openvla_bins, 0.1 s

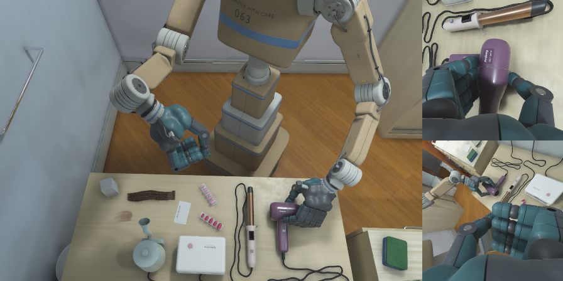R -24 29 826, 65 53 54, -71 69 17, 0, tips 0 0 181, 43 9 145, 14 9 145, -14 9 145, -43 9 145. L 322 277 1103, -49 64 59, -7 -71 70, 63, tips 0 46 179, 43 -42 184, 14 -42 184, -14 -42 184, -43 -42 184. Camera 1949, -3 -49 -87

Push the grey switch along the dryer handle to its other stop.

128 128 128 128 128 128 0 128 128 128 128 128 128 128 128 128 128 128 128 128 128 128 128 128 128 129 128 128 78 128 134 130 128 125 129 128 126 129 128 126 129 128 125 129
